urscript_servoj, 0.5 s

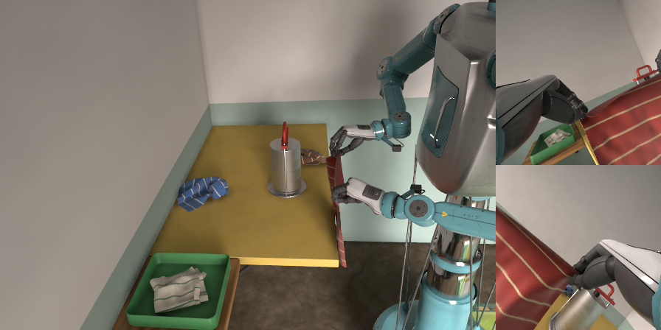R joints 37 46 -99 124 127 80 -78, 376 -126 232, 66 10 -74, 74 11 67, 0, tips 14 38 125, 23 49 125, 4 47 125. L joints -21 32 -19 117 -22 -1 63, 374 135 234, 53 -55 -64, -74 7 -67, 0, tips 11 -43 124, 21 -47 124, 4 -51 126. Torso joints 471. Base. Camera 449 1076 865, 15 -86 -48, -99 -13 -8
servoj([0.6380, 0.7948, -1.7365, 2.1613, 2.2247, 1.3877, -1.3605]) # right
rq_move(255) # right
set_thumb([0.014, 0.038, 0.125]) # right
set_index([0.023, 0.049, 0.125]) # right
set_middle([0.004, 0.047, 0.125]) # right
servoj([-0.3579, 0.5526, -0.3395, 2.0503, -0.3757, -0.0159, 1.0965]) # left
rq_move(255) # left
set_thumb([0.011, -0.043, 0.124]) # left
set_index([0.021, -0.047, 0.124]) # left
set_middle([0.004, -0.051, 0.126]) # left
set_torso([0.471])
set_base([0.000, 0.000, 0.0000])

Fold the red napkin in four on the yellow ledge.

servoj([0.7112, 0.7427, -1.7075, 1.9796, 2.2973, 1.2658, -1.2776]) # right
set_thumb([0.017, 0.059, 0.117]) # right
set_index([0.020, 0.036, 0.120]) # right
set_middle([0.004, 0.042, 0.122]) # right
servoj([-0.1586, 0.5327, -0.4126, 1.8508, -0.3421, 0.0168, 1.1146]) # left
rq_move(254) # left
set_thumb([0.017, -0.059, 0.118]) # left
set_index([0.020, -0.038, 0.120]) # left
set_middle([0.005, -0.045, 0.123]) # left
set_base([0.000, 0.000, -0.0001])
